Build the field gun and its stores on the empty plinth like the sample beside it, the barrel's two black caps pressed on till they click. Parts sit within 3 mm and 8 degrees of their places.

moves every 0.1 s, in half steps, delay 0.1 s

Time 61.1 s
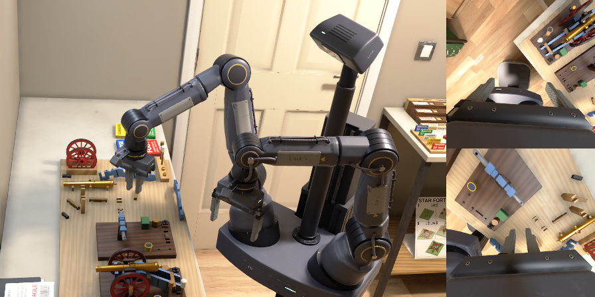C530 R467767635504600507411500545021e528674662 L538738563500600500416500554110e615674571

R497504590504534497500
R495506590504534497500
R492508586504534497500
R491508583504534497500
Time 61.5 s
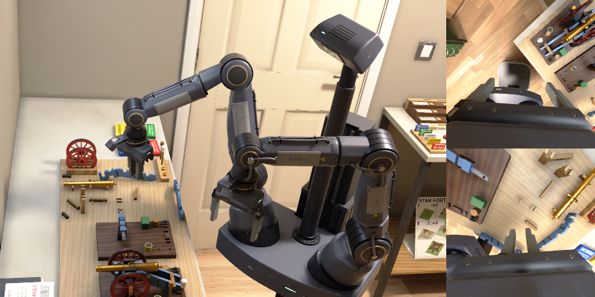C530 R466768655507599508426500567021e530673661 L537738563500600500416500554110e615674571

R491510581504536497500
R488512575504536497500
R489514569504534497500
R490514560502534498500
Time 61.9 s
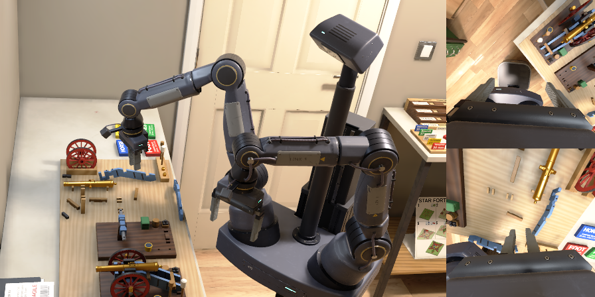C530 R463771672512599507446500584021e525675663 L538738563500600500416500554110e615674571

R490514550501534496500
R491516542501536496500e470520527
R493520534502530498500
R498524523502522500500
